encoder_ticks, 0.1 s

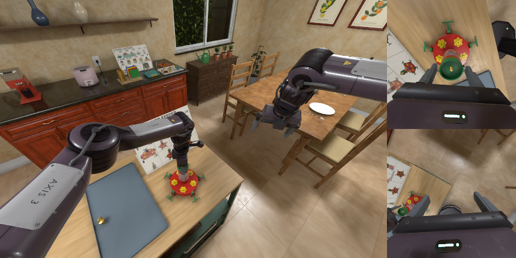R joints 134 53 -131 100 -74 9 155, 549 -342 413, 27 -11 -96, -38 -92 -1, 110. L joints 86 -1 -114 50 -69 12 -125, 573 15 175, -1 0 -100, -100 -1 1, 70. Torso joints 905. Base. Camera 142 -9 804, 75 -5 -66, -7 -100 0
3573,2647,557,3184,1210,2147,3807,110,3027,2032,750,2614,1264,2187,624,70,905,0,0,2048

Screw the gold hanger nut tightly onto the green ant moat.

3573,2647,557,3185,1210,2146,3808,110,3052,2062,771,2669,1247,2173,653,70,905,0,0,2048
